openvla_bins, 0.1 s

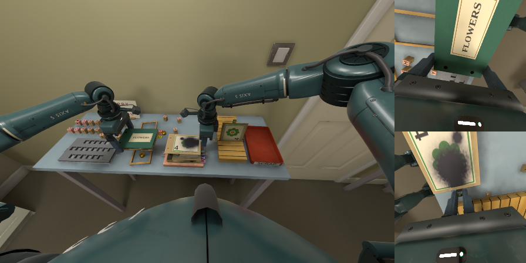R 28 44 562, -4 71 71, 3 -71 71, 13. L -300 29 554, 0 71 71, -2 71 -71, 107. Base. Head 3 46. Camera 1371, 0 -70 -72

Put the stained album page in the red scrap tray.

128 127 127 128 129 129 21 128 128 128 128 128 128 216 128 128 128 128 128
